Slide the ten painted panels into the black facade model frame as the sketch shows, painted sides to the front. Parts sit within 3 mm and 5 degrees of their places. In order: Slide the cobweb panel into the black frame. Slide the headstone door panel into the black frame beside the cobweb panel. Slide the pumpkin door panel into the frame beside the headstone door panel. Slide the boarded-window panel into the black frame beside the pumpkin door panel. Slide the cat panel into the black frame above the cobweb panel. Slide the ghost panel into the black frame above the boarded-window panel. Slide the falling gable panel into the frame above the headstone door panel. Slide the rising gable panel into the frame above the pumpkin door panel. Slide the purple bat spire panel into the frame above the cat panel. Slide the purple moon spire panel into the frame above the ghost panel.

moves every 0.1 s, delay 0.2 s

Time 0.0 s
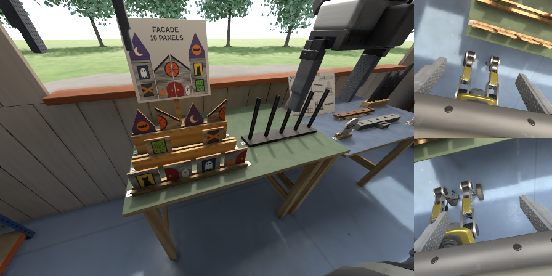C536 R552524308501600500595499532110e610489270 L454505316500600500595500532110e430471251 E481537

hold
R500498500 L500498500
R500493500e500493500 L500493500e500493500
R500485500e500485500 L500486500e500484500
R500479500e500479500 L500479500e500479500
R500474500e499477499 L500474500e501479501
R500474500e499477499 L500474500e502479501
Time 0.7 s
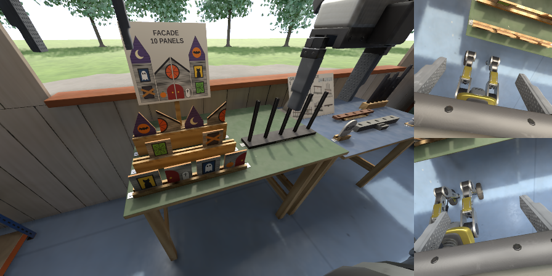C536 R552524308501600500595499532110e609489270 L454504316500600500595500532110e431471251 E481537

R500478500e500478500 L500478500e501479500
R500479500e500479500 L500478500e500479500
R500479500e500479500 L500479500e500479500
R500480500e500479500 L500480500e500479500
R500480500e500479500 L500480500e500479500
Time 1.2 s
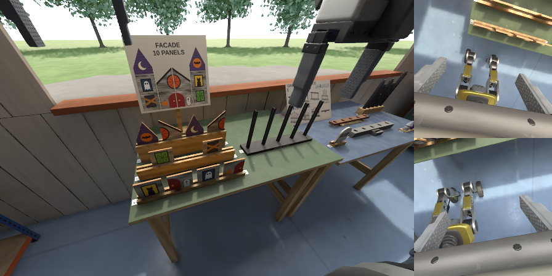C536 R552522308501600500595499532110e609488270 L454503316500600500595500532110e431471251 E481537

R500480500e500479500 L500479500e500479500
R500480500e500480500 L500480500e499479500
R500480500e501480500 L500481500e499479500
R500484500e502481501 L500484500e498479499
R500490500e502487501 L500490500e498484499
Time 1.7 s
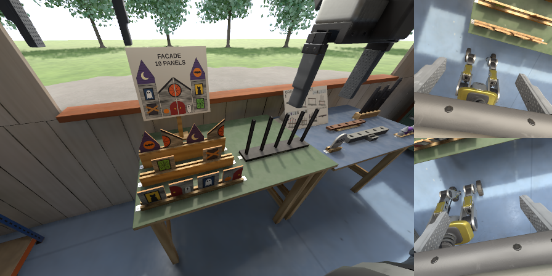C536 R552523308501600500595499532110e609488270 L454503316500600500595500532110e431471251 E481537

R500497500
hold
hold
hold
L489500495
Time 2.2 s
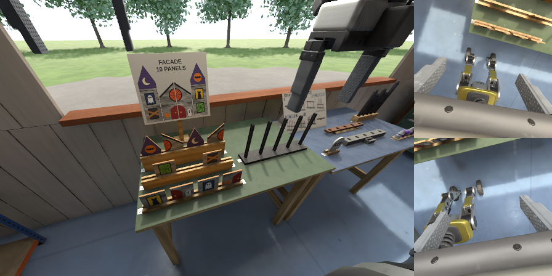C536 R552524308501600500595499532110e610489270 L454505316500600500595500532110e430471251 E481537

L476500489
L465499484
L461499481e467504482
L457500479e465506479
L453500478e468506477
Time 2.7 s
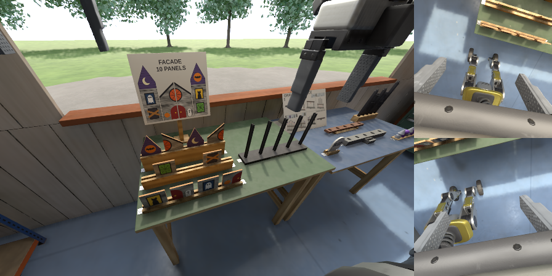C536 R552524308501600500595499532110e610489270 L442504310500600500595500532110e419471244 E481537

L451499477
L451499477e467514479
L451500477e469516480
L452500478e475514480
L455500479e481511481
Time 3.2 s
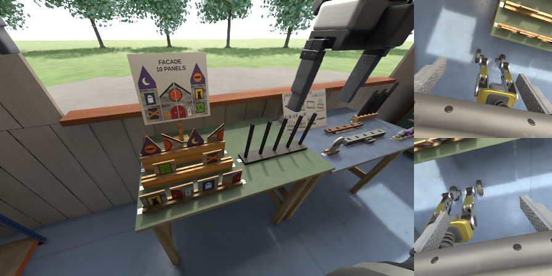C536 R552524308501600500595499532110e610489270 L416504298500600501595499532110e402477232 E481537

L459499481e485510483
L465499483e488508486
L472500487e491507489
L484500492
L494500497
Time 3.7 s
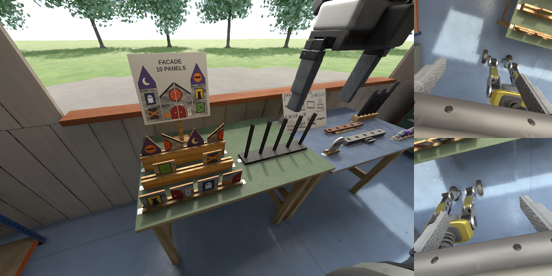C536 R552524308501600500595499532110e610489270 L396505288500600500595500532110e394483224 E481537

hold
hold
hold
hold
R502500502501502501500
R504500504501505503500
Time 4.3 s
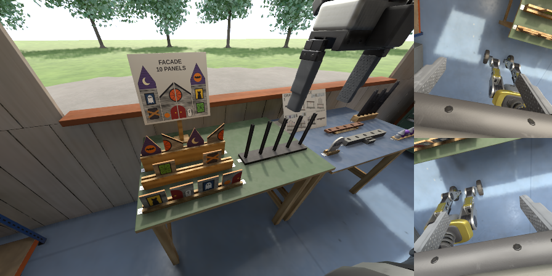C536 R552524308501600500595499532110e610489270 L394504287500600500595500532110e394483223 E481537

R506500506502507505500
R507501507503509506500
R509501509503511508500e512515494
R510502511503513510500e513519494
R510503513503515511500e514523496
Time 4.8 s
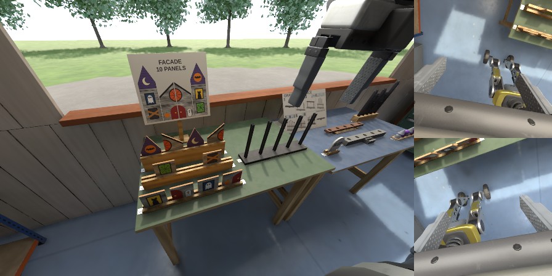C536 R555525312491600505598508519110e614495269 L394505287500600500595500532110e394483223 E481537

R510504515502516512500e514526498
R509505517502517514500e513530500
R506507518501517515500e512534503
R503508520500517516500e510537507
R499509522499517517500e507538511
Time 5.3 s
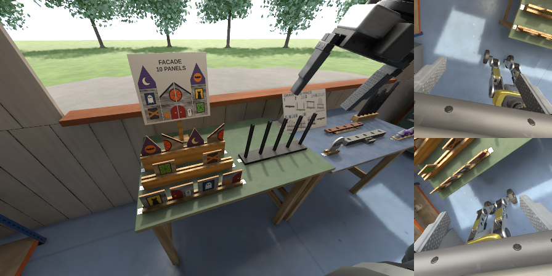C536 R560527320470594514595531491110e621510268 L394504287500600500595500532110e394483224 E481537

R493510523498516517500e504540515
R486509524497515518500e500539521
R479508525496514518500e494539524
R471507525494512517500e488536530 Le500500500
R462505524492510517500e481532537
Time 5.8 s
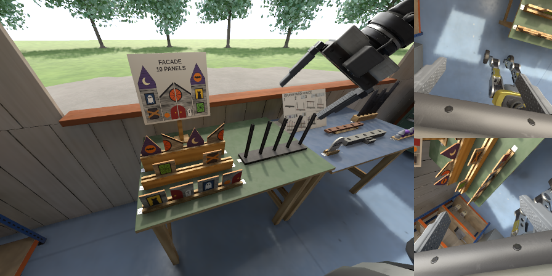C536 R555532332447582522573558464110e622531277 L394504287500600500595500532110e394483223 E481537

R452503522490508516500e475527540
R445503519486506514500e469521542
R439504514484505511500e465513542
R434505508481504507500e458507543
R431508502479503503500e454501541
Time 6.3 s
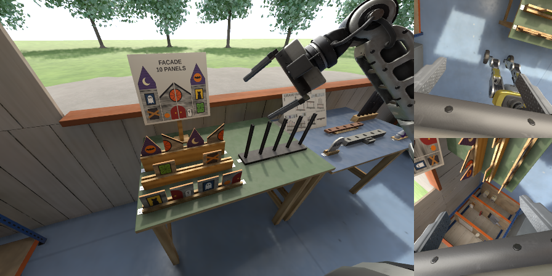C536 R529534343429569515550563441110e608544299 L394505287500600500595500532110e393483223 E481537

R430512496478502498500e453495536
R431517490478503494500e450491532
R434520486479504490500e450486527
R439525482481504486500e449485522
R445528480483505483500e450482517
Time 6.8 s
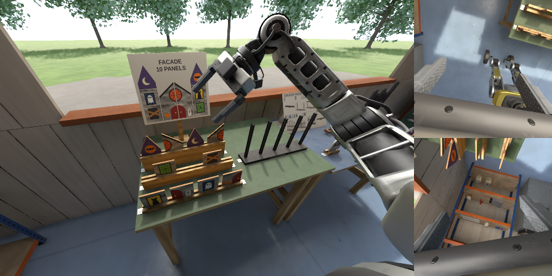C536 R492541340434574490548532418110e582540317 L394504287500600500595500532110e394483223 E481537

R452529480487507482500e452481512
R460529482490509481500e455480507 Le499498499
R468529484493510480500e456478504
R474528487497510480500e461481500
R479525490500510482500e461481498
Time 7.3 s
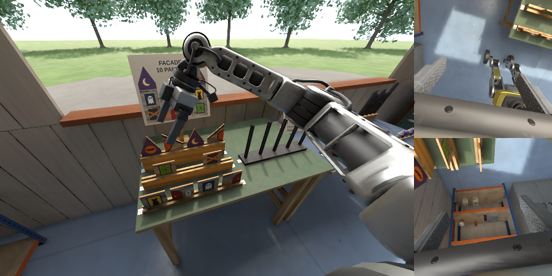C536 R468557331459589479540496409110e556531324 L394505287500600500595500532110e393483223 E481537

R483522493502511483500e466481495
R487519497504511484500e469480493
R491516499505510486500e471485493
R494513501506510488500e477485492
R495511503507509490500e480487492
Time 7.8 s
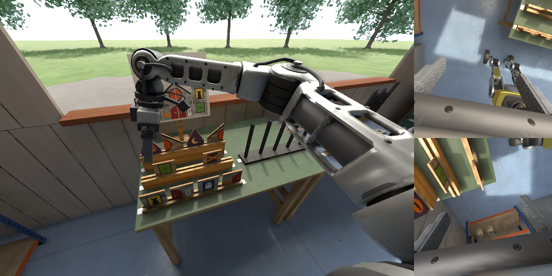C536 R460568328486598487520490402110e538520321 L394504287500600500595500532110e394483223 E481537

R496507503506507492500e483491493
R498505503505506494500e487492494
R499504503504505496500e491492495
R499502502503503497500e493494496
R499501501
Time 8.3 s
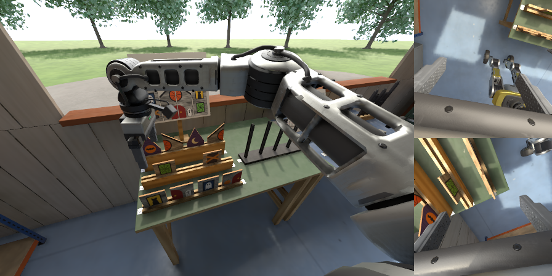C536 R458572329498600498506498400110e530515317 L394504287500600500595500532110e394483223 E481537

hold
R500500500500500500500
hold
R500500500
B500500499
B500500493
B500500484
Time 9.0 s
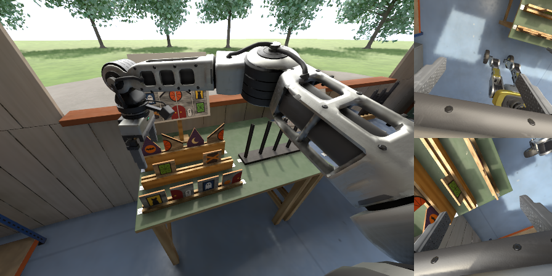C536 R458572330500600500504500400110e528514317 L394504287500600500595500532110e394483223 E481537

B500500473
R501500500 L501500501 B500500462
R502500500 B500500452
L501500501 B500500444
R501500501 L501500501 B500500437
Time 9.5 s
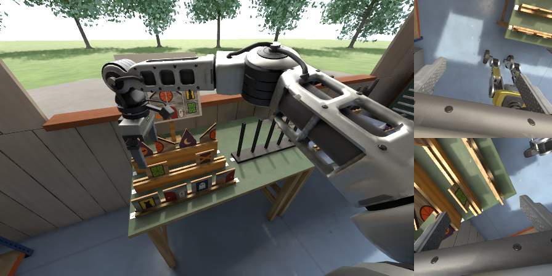C536 R458572329500600500504500400110e531514316 L394504288500600500595500532110e394483226 E481537

B500500431
R500500501500501500500 B500500425
B500500421
R501500500 L501499501 B500500419
B500500418
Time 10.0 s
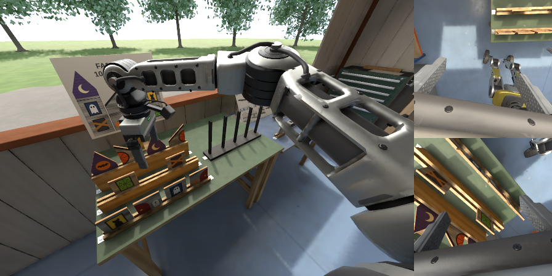C536 R458572330500600500504500400110e532514316 L394504288500600500595500532110e394483227 E481537

L500500500 B500500419
B500500421
B500500424
B500500428
B500500434
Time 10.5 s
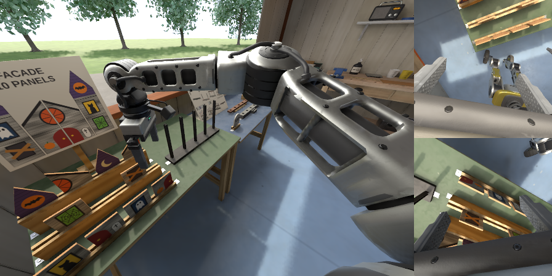C536 R458572330500600500504500400110e532514316 L394504288500600500595500532110e394483227 E481537

B500500442
R499500499 L500500499 B500500450
B500500459
L499500499 B500500469
R499500500 L499500499 B500500479
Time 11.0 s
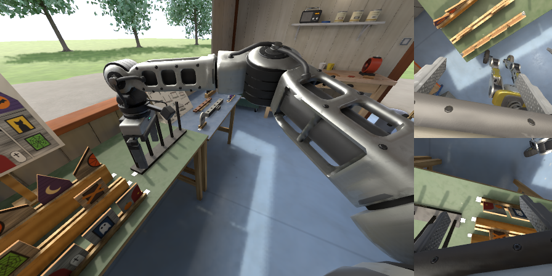C536 R458572330500600500504500400110e530514317 L394504288500600500595500532110e394483225 E481537

B500500490
R499500499 L499500499 B505500497
B517500501
R499500501500499500500 B532500501
B545500500
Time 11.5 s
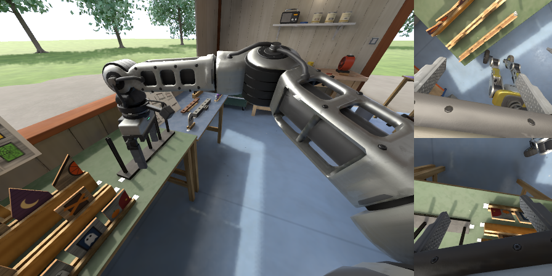C536 R458572330500600500504500400110e528514319 L394504288500600500595500532110e393483225 E481537

B555500500
R500501501 B560500500
L500500500 B561500500
B556500500
B548500500
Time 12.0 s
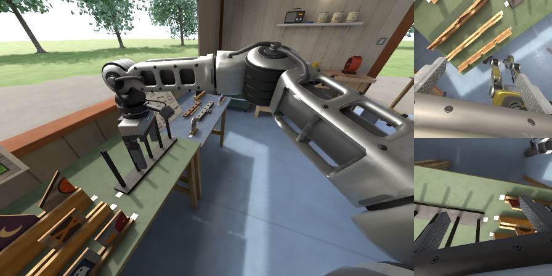C536 R458572330500600500505500400110e528514320 L394504288500600500595500532110e393483227 E481537

B537500500
B523500500
B508500501
B499500506
B498500513
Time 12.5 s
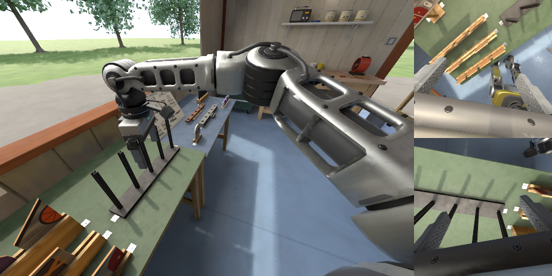C536 R458572329500600499504499400110e529514316 L394505287500600500595500532110e394483223 E481537

B499500522
B500500531
R499500500 L499501500 B501500539
B501500546
L499500499 B500500553
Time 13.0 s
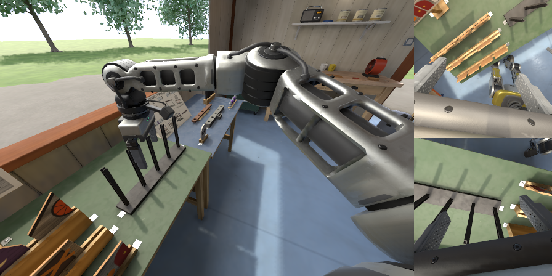C536 R458572329500600500504500400110e527514317 L394504287500600500595500532110e394483221 E481537

R499500500 B500500560
B500500566
B500500571
L500500499 B500500575
B500500579
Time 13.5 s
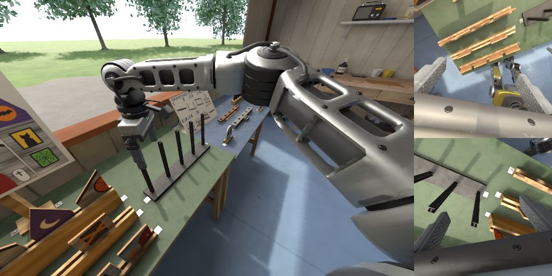C536 R458572329500600500504500400110e525514317 L394504287500600500595500532110e393483220 E481537

B500500582
B500500584
B500500584
B500500584
B500500584
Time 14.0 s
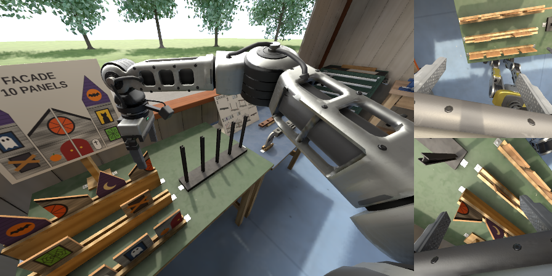C536 R458572329500600500504500400110e525514317 L394504287500600500595500532110e393483219 E481537

B500500582
B500500579
R500500500 B500500576
B500500572
B500500567
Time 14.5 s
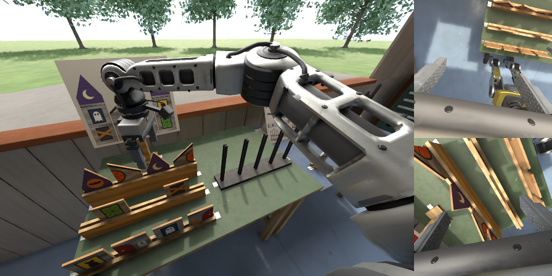C536 R458572329500600500504500400110e525514317 L394504287500600500595500532110e393483220 E481537

B500500561
B500500554
B500500547
L500500501 B500500540
R501500500 B500500532
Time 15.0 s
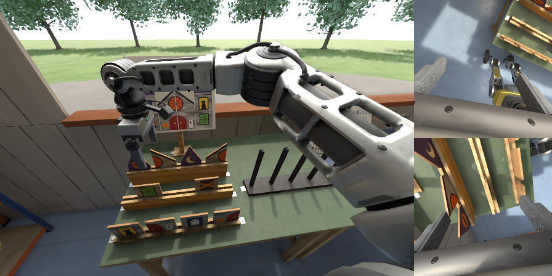C536 R457572329500600500504500400110e527514317 L394504287500600500595500532110e393483221 E481537

L501500501 B500500523
R501500501 B500500515
R501500501 L501500501
R501500501
hold
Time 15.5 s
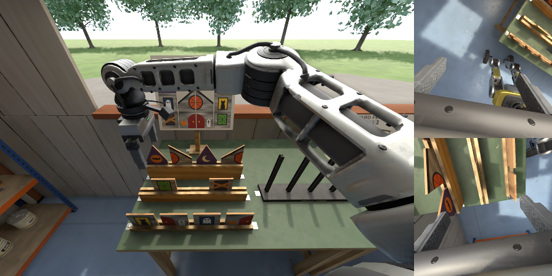C536 R458572329500600500505500400110e528514317 L394504287500600500595500532110e394483223 E481537

hold
L500500500
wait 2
E493504
E472516
E446530
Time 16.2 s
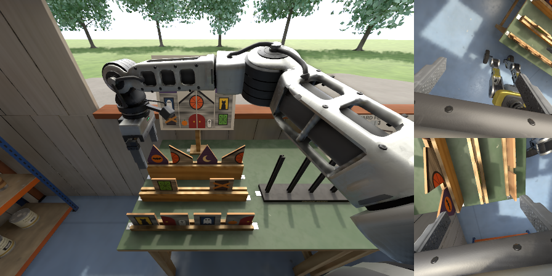C536 R457572329500600500505500400110e528514317 L394504287500600500594500533110e394483223 E481537

E430540
E436537
hold
hold
hold
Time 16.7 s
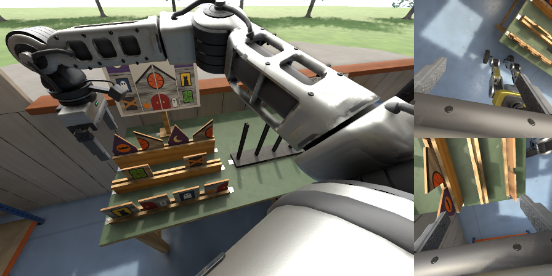C546 R431569314500600500533500406110e502511323 L382501256500600500581500558110e400480194 E464546

hold
hold
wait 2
R501506503500500500460
R501513506500500500460
R501524507500500500460
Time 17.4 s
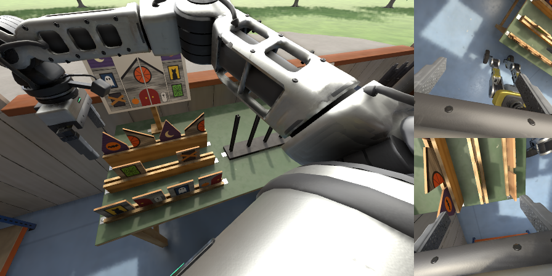C546 R429569313500600500535500406101e500511323 L381501253500600500580500560110e401479192 E463547

R500533506500500500462
R500540503
R500542502
R501538500500501500500
R500531500500503500500
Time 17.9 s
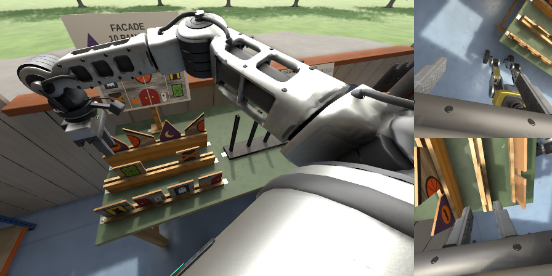C547 R429587316500600500535500406033e499520325 L381501253500600500580500560110e401479192 E463547

R500521500500503500500
R500512500500503500500
R500506500
R500504500
hold
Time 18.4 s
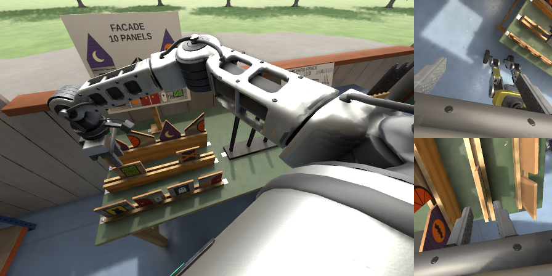C547 R429597316500600499531499405033e498525325 L381501253500600500580500560110e401479192 E463547

hold
R500500500
hold
R500501500
R500508500
R501515500
R501520500
R500521500
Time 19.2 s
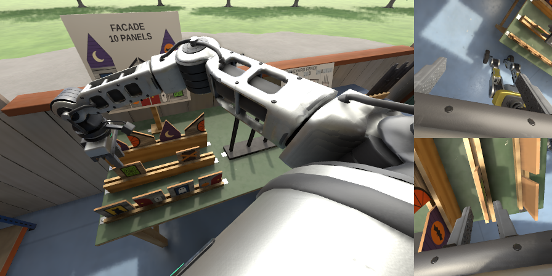C546 R429600316500600499531499405033e498528325 L381501253500600500580500560110e401479192 E463547

R499517500
R500511500
R500505500
R500502500
hold
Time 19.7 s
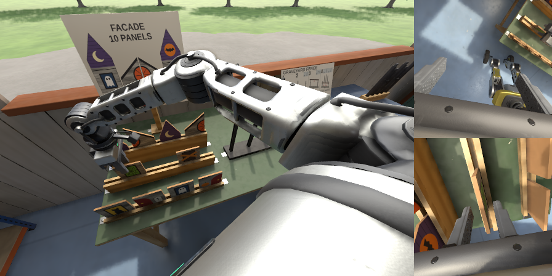C546 R429608316501600499531499405033e497532324 L381501253500600500580500560110e401479192 E463547

R500500500500500500467
hold
hold
hold
hold
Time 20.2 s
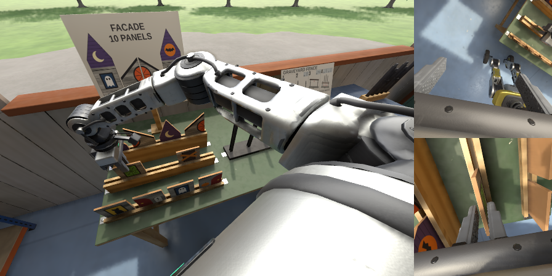C546 R429608316500600500531499405005e497532324 L381501253500600500580500560110e401479192 E463547

hold
R500492500
R500483500
R500469500
R501459500
R501449500
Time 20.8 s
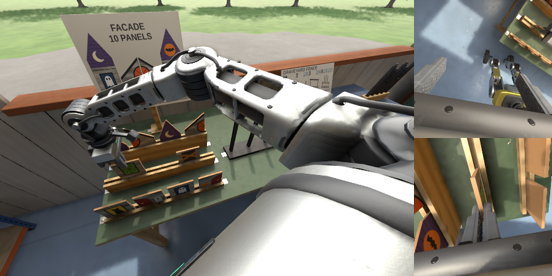C547 R429602316500600500531500405005e498528325 L381501253500600500580500560110e401479192 E463547

R504445501
R513446504500500500500
R524451508e525469510
R535458513
R542465516
